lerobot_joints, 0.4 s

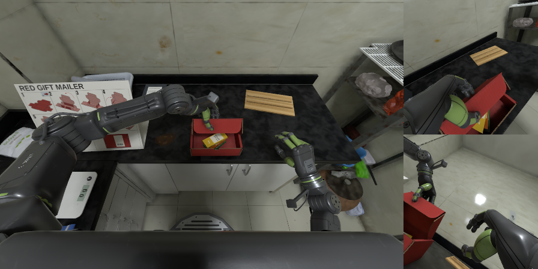R joints -26 7 26 112 129 -43 -106, 391 -285 935, 87 33 -36, 34 14 93, 36, tips 15 21 124, 24 72 125, 6 73 125, -10 40 66, -21 39 59. L joints 65 27 -76 104 51 -60 67, 476 -45 948, -16 -38 -91, -95 31 4, 41, tips 15 -19 125, 24 -75 125, 6 -75 125, -10 -40 66, -22 -39 60. Torso joints 455. Base. Head 0 55. Camera 93 -1 1413, 57 0 -82, 0 -100 0
{"right_j1.pos": -26.1, "right_j2.pos": 7.3, "right_j3.pos": 25.6, "right_j4.pos": 112.4, "right_j5.pos": 129.2, "right_j6.pos": -43.2, "right_j7.pos": -106.4, "right_grip.pos": 38, "right_thumb_x.pos": 14.7, "right_thumb_y.pos": 21.1, "right_thumb_z.pos": 124.3, "right_index_x.pos": 23.8, "right_index_y.pos": 72.2, "right_index_z.pos": 125.2, "right_middle_x.pos": 6.1, "right_middle_y.pos": 72.7, "right_middle_z.pos": 124.9, "right_ring_x.pos": -9.9, "right_ring_y.pos": 39.9, "right_ring_z.pos": 66.4, "right_little_x.pos": -21.5, "right_little_y.pos": 39.1, "right_little_z.pos": 59.3, "left_j1.pos": 65.1, "left_j2.pos": 27.1, "left_j3.pos": -75.8, "left_j4.pos": 103.7, "left_j5.pos": 50.5, "left_j6.pos": -60.1, "left_j7.pos": 67.0, "left_grip.pos": 43, "left_thumb_x.pos": 15.4, "left_thumb_y.pos": -18.8, "left_thumb_z.pos": 124.6, "left_index_x.pos": 23.6, "left_index_y.pos": -74.8, "left_index_z.pos": 125.4, "left_middle_x.pos": 6.4, "left_middle_y.pos": -74.6, "left_middle_z.pos": 125.1, "left_ring_x.pos": -10.3, "left_ring_y.pos": -40.1, "left_ring_z.pos": 66.1, "left_little_x.pos": -21.6, "left_little_y.pos": -39.0, "left_little_z.pos": 60.1, "t1.pos": 455.0, "forward.pos": 0.0, "left.pos": 0.0, "turn_left.pos": 0.0, "pan.pos": 0.1, "tilt.pos": 55.0}

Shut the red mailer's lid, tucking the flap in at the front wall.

{"right_j1.pos": -26.1, "right_j2.pos": 7.3, "right_j3.pos": 25.6, "right_j4.pos": 112.4, "right_j5.pos": 129.2, "right_j6.pos": -43.1, "right_j7.pos": -106.4, "right_grip.pos": 38, "right_thumb_x.pos": 14.5, "right_thumb_y.pos": 21.4, "right_thumb_z.pos": 124.4, "right_index_x.pos": 23.7, "right_index_y.pos": 72.7, "right_index_z.pos": 125.3, "right_middle_x.pos": 6.1, "right_middle_y.pos": 72.8, "right_middle_z.pos": 124.9, "right_ring_x.pos": -9.8, "right_ring_y.pos": 39.9, "right_ring_z.pos": 65.9, "right_little_x.pos": -20.7, "right_little_y.pos": 39.2, "right_little_z.pos": 59.5, "left_j1.pos": 55.0, "left_j2.pos": 29.8, "left_j3.pos": -79.3, "left_j4.pos": 114.8, "left_j5.pos": 18.2, "left_j6.pos": -58.6, "left_j7.pos": 76.4, "left_grip.pos": 40, "left_thumb_x.pos": 13.1, "left_thumb_y.pos": -21.0, "left_thumb_z.pos": 124.3, "left_index_x.pos": 23.5, "left_index_y.pos": -73.8, "left_index_z.pos": 125.5, "left_middle_x.pos": 6.4, "left_middle_y.pos": -74.3, "left_middle_z.pos": 126.0, "left_ring_x.pos": -10.3, "left_ring_y.pos": -40.2, "left_ring_z.pos": 65.9, "left_little_x.pos": -21.1, "left_little_y.pos": -39.0, "left_little_z.pos": 60.4, "t1.pos": 454.9, "forward.pos": 0.0, "left.pos": -0.1, "turn_left.pos": 0.0, "pan.pos": 0.2, "tilt.pos": 55.0}
